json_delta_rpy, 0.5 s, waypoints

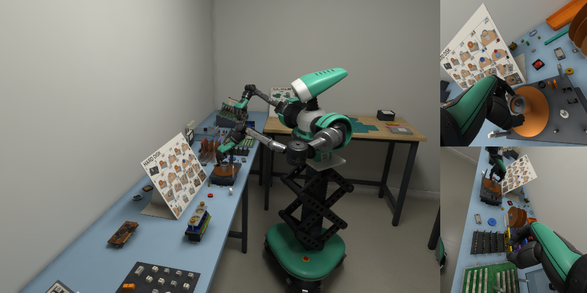R 330 -401 224, 0 0 -100, 87 50 0, 12, tips 15 33 124, 24 60 125, 6 61 125, -10 40 66, -21 40 59. L 576 -1 106, 0 0 -100, -98 18 0, 31, tips 15 -13 124, 15 -75 125, 6 -44 67, -10 -42 59, -22 -41 53. Base. Camera 968 1363 762, -24 -90 -37, -96 27 -2

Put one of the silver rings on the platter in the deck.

{"right": {"position": {"x": 0.2, "y": 0.0, "z": -0.1}, "grip": 0.12, "thumb": {"thumb_x": -0.1, "thumb_y": -0.1, "thumb_z": 0.0}, "index": {"index_x": 0.1, "index_y": 0.3, "index_z": 0.1}, "middle": {"middle_x": 0.0, "middle_y": 0.8, "middle_z": 0.1}, "ring": {"ring_x": 0.0, "ring_y": 0.0, "ring_z": 0.1}, "little": {"little_x": 0.3, "little_y": 0.0, "little_z": 0.1}}, "left": {"position": {"x": 1.2, "y": 0.8, "z": -7.8}, "rotation": {"roll": 0.5, "pitch": 0.5, "yaw": 0.0}, "grip": 0.17, "thumb": {"thumb_x": 0.5, "thumb_y": -6.8, "thumb_z": -0.6}, "index": {"index_x": 0.6, "index_y": 5.7, "index_z": -0.8}, "middle": {"middle_x": 0.0, "middle_y": 0.0, "middle_z": -0.1}, "ring": {"ring_x": -0.2, "ring_y": -0.2, "ring_z": -0.1}, "little": {"little_x": 0.5, "little_y": 0.0, "little_z": -0.2}}}
